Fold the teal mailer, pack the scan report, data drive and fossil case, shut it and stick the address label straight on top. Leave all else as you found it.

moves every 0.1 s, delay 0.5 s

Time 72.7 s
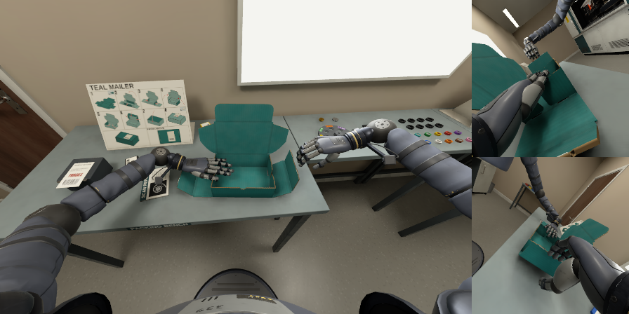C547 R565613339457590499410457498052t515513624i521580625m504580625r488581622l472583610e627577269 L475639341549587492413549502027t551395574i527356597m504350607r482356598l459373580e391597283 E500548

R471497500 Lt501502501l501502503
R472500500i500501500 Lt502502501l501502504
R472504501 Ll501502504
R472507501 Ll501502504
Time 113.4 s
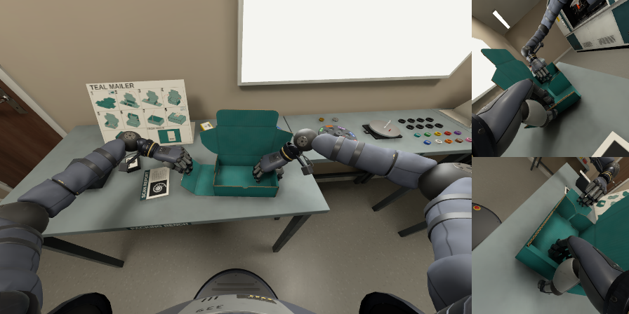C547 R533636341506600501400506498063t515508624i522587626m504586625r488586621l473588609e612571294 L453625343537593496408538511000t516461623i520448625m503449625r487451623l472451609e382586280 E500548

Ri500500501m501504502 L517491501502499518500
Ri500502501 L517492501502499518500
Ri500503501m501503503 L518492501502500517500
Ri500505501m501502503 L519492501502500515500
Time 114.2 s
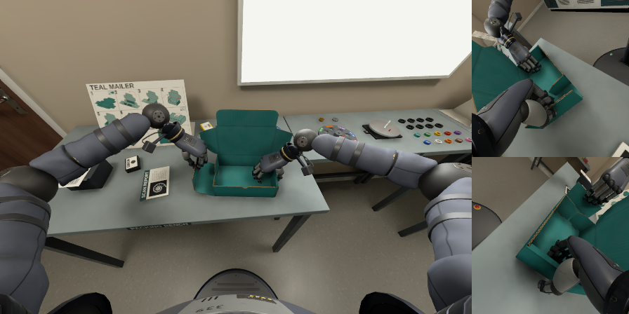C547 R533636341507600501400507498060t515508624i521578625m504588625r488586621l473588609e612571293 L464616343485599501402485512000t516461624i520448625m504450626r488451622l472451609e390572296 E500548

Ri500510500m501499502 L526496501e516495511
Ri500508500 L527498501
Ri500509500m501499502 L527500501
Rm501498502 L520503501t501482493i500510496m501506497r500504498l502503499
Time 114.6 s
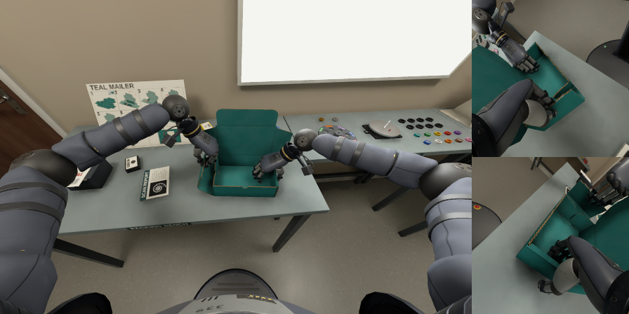C547 R533636341507600502400507498061t515508624i521580626m504589625r488586621l473588609e612571293 L473612343474596503404474512000t516461623i520448625m504450626r488450623l471450610e399569303 E500548

Ri500509499 L509504501t500498500i500501500m500501500r500501500l500501500
Rm501497502 L498503501t500501500i500499500m500498500r500499500l500499500
Rm500496502 L489502502t500502500i499498500m500497500r500497500l500499499
Ri500502500 L481500502t500502499i499497499m500496499r500495500l500497500
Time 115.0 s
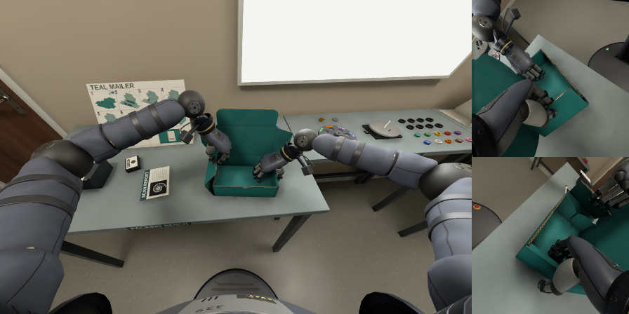C547 R533636341507600502400507498063t515508624i521583626m504588625r488586621l473588609e612571293 L484610342473596503404473512000t515461623i520449625m504450626r488450623l471447610e407567309 E500548

Ri500499500m500497502 L474499502t500505500i500492500m500490500r501493499l501493499
Ri500498500 L472499502500499498500t500515500i500484500m500487499r501483499l501483499
Ri500497500 L477499503499500495500t500525500i501478500m500479500r501481499l501480499
Ri500496501m501497502 L480495503499500492500t500519500i500481500m500485500r500479499l500484500
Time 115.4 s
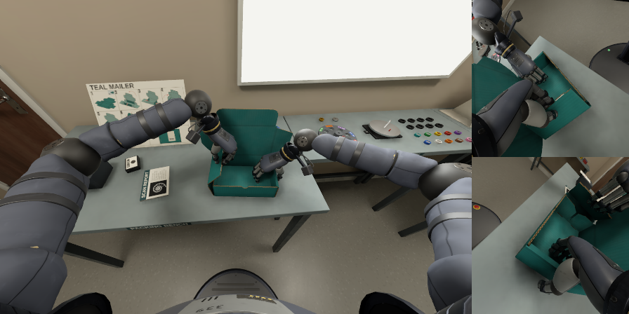C547 R533636341506600502400506498066t515508624i521592625m504587625r488586621l473588609e612571293 L484610342474596503404473512002t515465624i521447626m504448626r487448623l471445611e407568308 E500548

Ri500495501 L479487503499500489500m500487500l501488499
Ri500494501 L477485502498500486500t500501500i500496500m500493500r499493500l500493499
Ri500493501 L476488502498499485500t500498500e475503477
Ri500492501 L475495502498498484500e476503476
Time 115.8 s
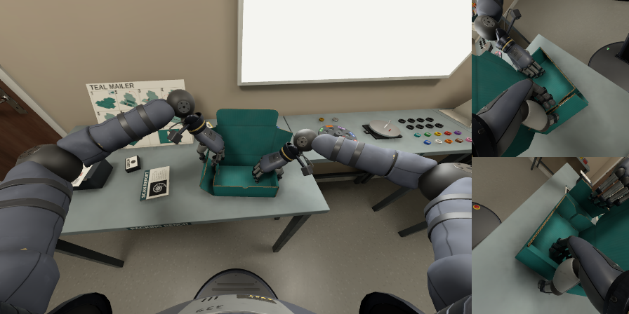C547 R533636341507600502400507498066t515508624i521591625m504586625r488586621l473588609e612571293 L473609342478597503403478512032t515479624i520431625m504433625r488432622l472430610e398568303 E500548

Ri500491500 L475501502498498484500e478508474
Ri500491500 L475505501498498485500
Ri500490500 L476506501498498486500
L479505502499498488500
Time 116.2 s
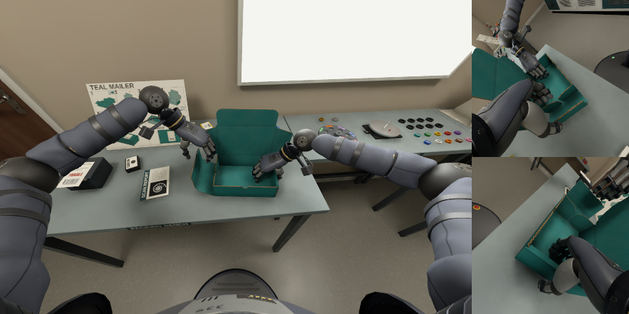C547 R533636341506600502400506498065t515508624i521590625m504585625r488586621l473588609e612571293 L464603343497600501401497511053t515488624i521420625m504420625r488419622l472417609e388570294 E500548

Ri500493500 L485504502499499490500
L491503502499499494500
Ri500493500
Rm500499501
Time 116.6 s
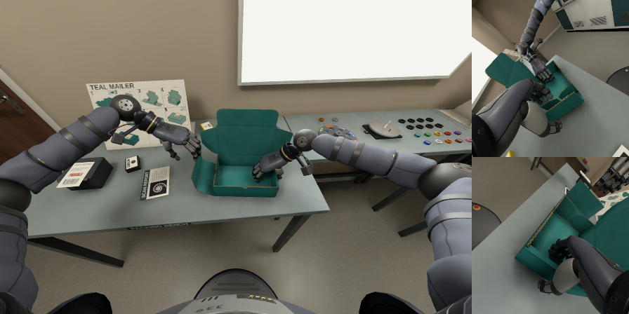C547 R533636341506600502400506498063t515508624i521586625m504585626r488586621l473588609e612571293 L454604342521598499403521508052t515487624i521420625m504420625r487419622l472417609e379574283 E500548

Ri500495500
Ri500496500
Rm501499501
hold
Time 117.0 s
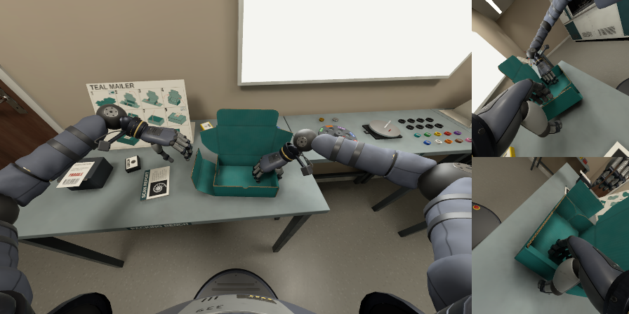C547 R533636341506600502400506498062t515508624i521584625m504585625r488586621l473588609e612571293 L449605343531595499405531506052t515487624i521420625m504420625r487419622l472417609e377575279 E500548

Ri501496500 L502501501
Ri501497500
L502501501
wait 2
Ri500497501 L502507501499500496500
L502514501499500492500
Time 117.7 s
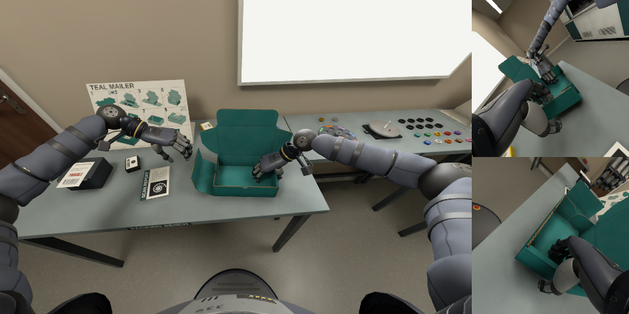C547 R533636341506600501400507498062t515508624i521584625m504586625r488586621l473588609e612571293 L449605342530595499405530506052t515487624i521420625m504420625r487419622l472417609e377575279 E500548

Ri500497501 L502521501499500490500
Ri500498500 L503524501499500490500
L509522501499500492500
L516516501500500494500
L523508501500500496500e506507504
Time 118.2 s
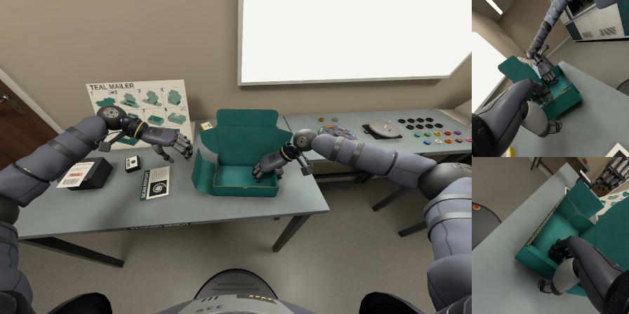C547 R533636341506600502400506498063t515508624i521585625m504586625r488586621l473588609e612571294 L450607342534594498406534506052t515487624i521420625m504420625r487419622l472417609e377578278 E500548

L528501501500500497500e507504508
L529497501
Ri501499501 L529497501
L530499500
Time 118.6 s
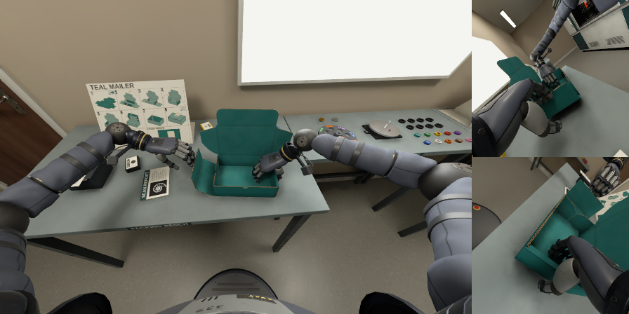C547 R533636341507600501400507498062t515508624i521585625m504586625r488586621l473588609e612571293 L453616342547588497412547505052t515487624i521420625m504420625r487419622l472417609e379584277 E500548

L530503500
Rm500498501 L529506501
L528509501
L525512501500500502500e511503510
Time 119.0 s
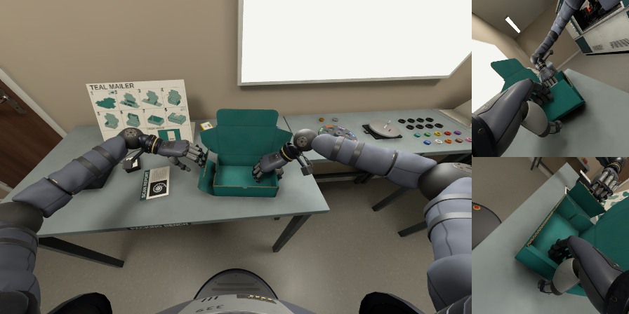C547 R533636341507600501400507498063t515508624i521585625m504586625r488586621l473588609e612571294 L464616342550587497414550506052t515487624i521420625m504420625r487419622l472417609e382586280 E500548

L522514500500500505500t500495500i500504500m500504500r500504500l500506500
Rm500497501 L515512500500500508500t500494500i500505500m500505500r500505500l500507500
Ri501499500 L508510500501500512500t500499500i500505500r500505500l500507500
L504509500501500513500t500501500i500505500m500501500r500505500l500506500
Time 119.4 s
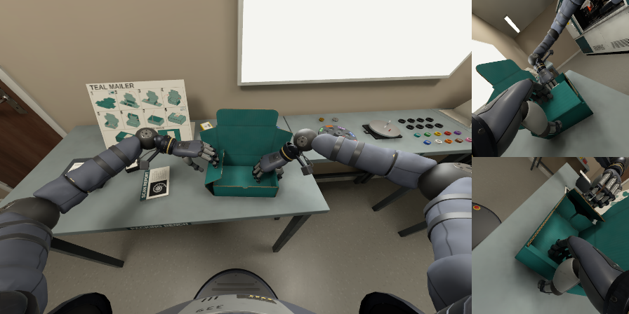C547 R533636341506600501400506498063t515508624i521585626m504586625r488586621l473588609e612571294 L476617341550587497414550506052t515487624i521420625m504420625r487419622l472417609e387589284 E500548

L502511501500500512500t500499500i501500500r500505500l500503500
Ri501500500 L501511501500500510500t500491500i500502500m500501500
L500510501501500508500t500492500i500502500
Rm500497501 L500510501500500506500t500493499i500504499m500503499r500502500l500501500
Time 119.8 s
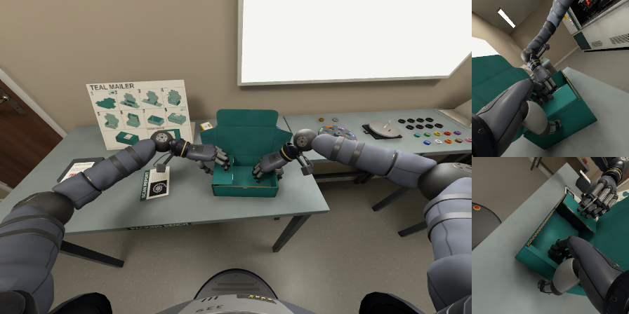C547 R533636341506600501400506498063t515508624i521585626m504586626r488586621l473588609e612571294 L484622341542591497409542506047t515484624i521424625m504422625r487423622l472423609e390588289 E500548

L500509502500500505500t501494499i500505499m500504499r500503500l500503500
L500509502500500504500r500503500
L500508501m500502500
Ri501501500 L499506501500500501500t500496499i500503500m500502500r500502500l500502500
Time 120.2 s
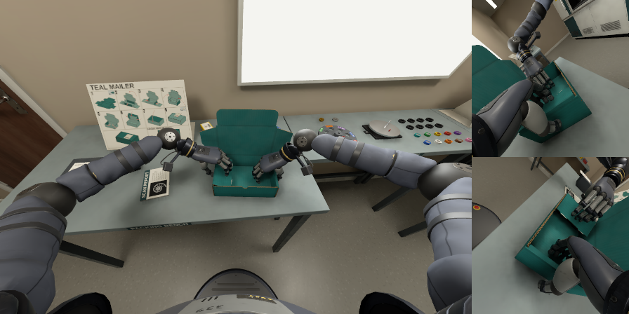C547 R533636341506600501400506498063t515508624i521585625m504586625r488586621l473588609e612571293 L483626341526597499404526506042t515482624i521426625m504424625r488428622l472427609e392585292 E500548

Rm500496501 L499505502500500501500t500495499i500503500m500502500
L499505502500500502500t500494499i500504500m500502500r500502500l500502500
L499505502t500493499i500505499m500502500r500502500
L499504502t500493499i500505499m500503500l500502500
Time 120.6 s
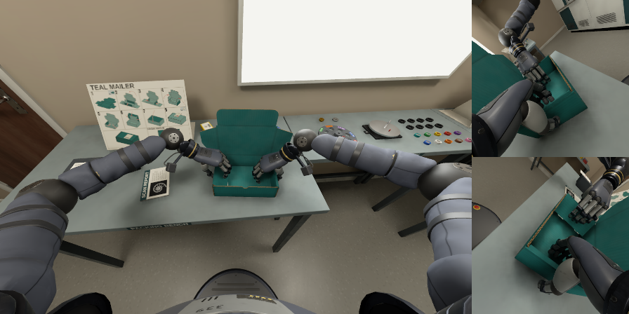C547 R533636341507600502400507498063t515508624i521585625m504586625r488586621l473588609e612571294 L483629341519598499402519506033t515477624i521430624m504428624r488431622l472429609e393585293 E500548

Ri501501501 L499504502t500493499i500506499m500503500r500502500
L499505502t500492499i500508499m500503500r500503500l500502500
L498505502t500491498i500509498r500503499
L498506502t500490498i499510498m500504499r500504499l500502500
